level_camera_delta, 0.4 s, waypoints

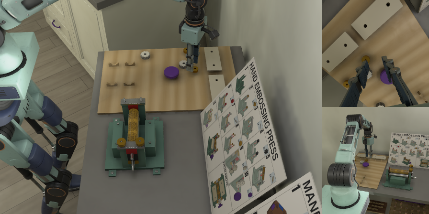R 84 960 1045, -1 100 0, -41 -1 -91, 38. Base. Camera 1046, -3 76 65, 100 3 0

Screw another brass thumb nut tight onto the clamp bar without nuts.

R513522528501471499500 B500500500
